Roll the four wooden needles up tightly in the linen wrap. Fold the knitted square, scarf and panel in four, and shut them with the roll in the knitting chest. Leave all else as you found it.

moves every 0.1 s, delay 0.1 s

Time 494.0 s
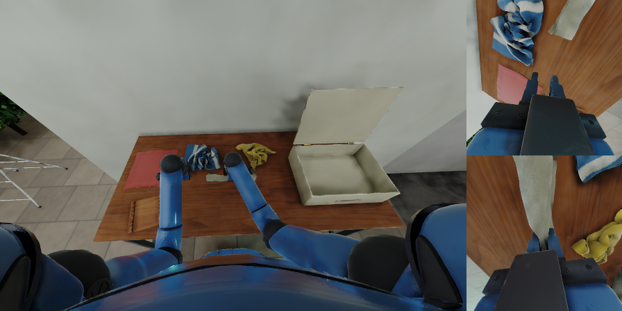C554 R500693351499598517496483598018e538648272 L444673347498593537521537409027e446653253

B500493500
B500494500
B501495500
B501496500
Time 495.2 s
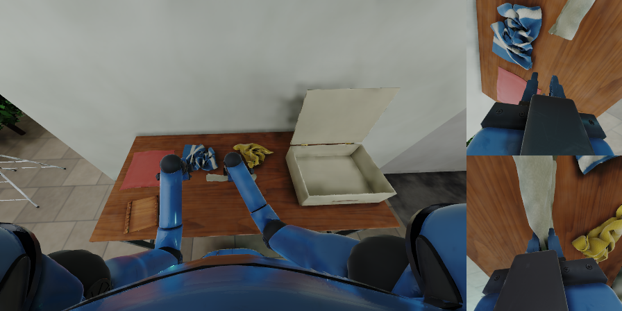C554 R500693351499598517496483598018e539648272 L444673347499593537521537409027e446653253

B500495500
B500494499
B501493499
B501492500
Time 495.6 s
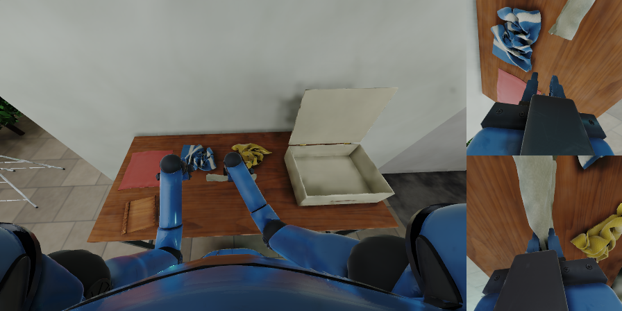C554 R500693351499598517496483598018e539648272 L444673347499593537521537409027e446653254

B500492500
B500491500
B501490500
B501490500
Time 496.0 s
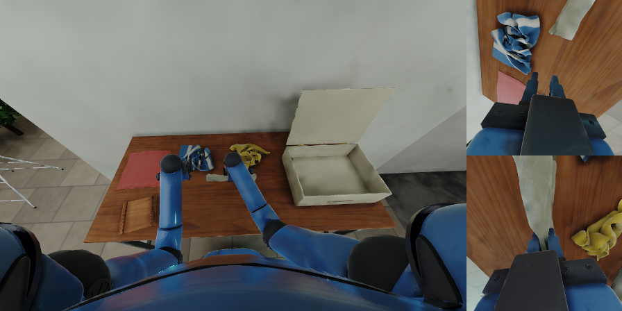C554 R500693351499598517496483598018e539648272 L444673347499593537521537409027e446653253

B501490500
B501490500
B501489500
B501489500
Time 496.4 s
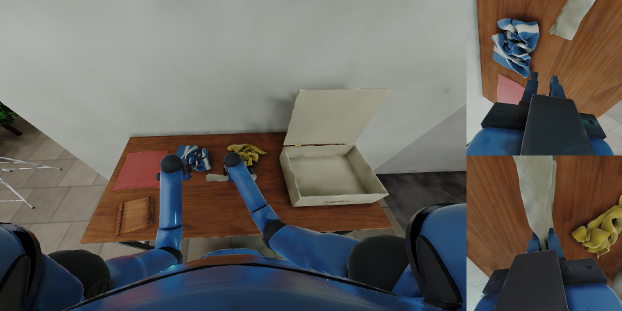C554 R500693351499599517496483598018e539648272 L444673347499593537521537409027e446653253

B501490500
B501490499
B500490499
B500491500
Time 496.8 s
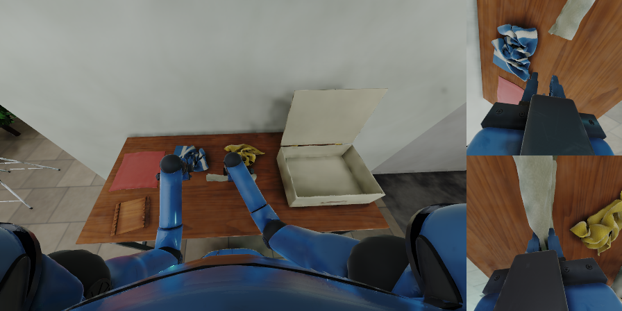C554 R500693351499599517496483598018e538648272 L444673347498593537521537409027e446653253

B501491500
B501492500
B501493500
B500493500
